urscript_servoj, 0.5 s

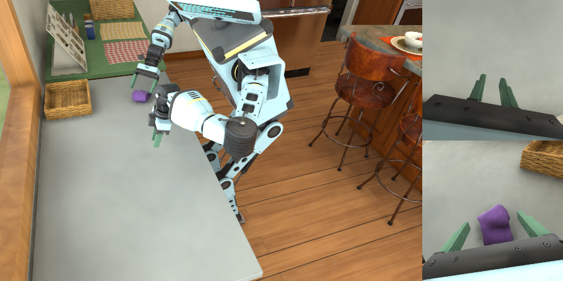R joints 108 82 -113 132 -126 19 15, 422 -249 857, 50 57 -65, 75 -66 0, 104. L joints 112 62 -85 127 76 -86 64, 453 266 940, 26 -1 -97, 3 100 0, 30. Torso joints 410. Base. Camera 596 1180 1741, -28 -70 -65, -94 33 5
servoj([1.8814, 1.4367, -1.9767, 2.2966, -2.1986, 0.3292, 0.2685]) # right
rq_move(14) # right
servoj([1.9494, 1.0878, -1.4793, 2.2243, 1.3211, -1.4932, 1.1115]) # left
rq_move(185) # left
set_torso([0.410])
set_base([0.000, 0.000, 0.0000])

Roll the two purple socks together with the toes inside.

servoj([1.7623, 1.3105, -1.9069, 2.2235, -2.4305, 0.3269, 0.5012]) # right
